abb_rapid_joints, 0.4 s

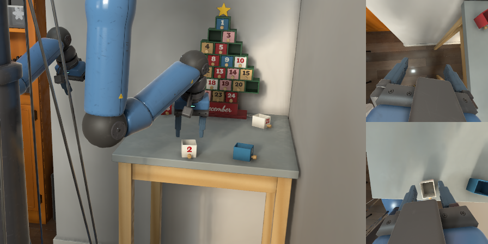R joints 23 -13 128 14 -100 -39, 390 -291 829, 32 12 -94, 35 -94 0, 56. L joints -9 4 114 -2 -88 4, 549 149 863, 50 -5 -87, -9 -100 0, 94. Torso joints 635. Base. Camera -852 -652 1259, 91 28 -30, 30 -95 4
T_ROB_R: MoveAbsJ [23.0,-12.9,128.0,13.7,-99.7,-39.1], vmax, fine, tool0;
T_ROB_R: g_MoveTo 56.3;
T_ROB_L: MoveAbsJ [-8.9,4.4,113.6,-1.9,-88.2,3.6], vmax, fine, tool0;
T_ROB_L: g_MoveTo 94.0;
Set_torso [635.5];
Set_base [0.0,0.0,0.0];

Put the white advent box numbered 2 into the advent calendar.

T_ROB_R: MoveAbsJ [23.2,-14.7,121.7,13.7,-92.1,-41.6], vmax, fine, tool0;
Set_base [-0.1,0.0,0.0];
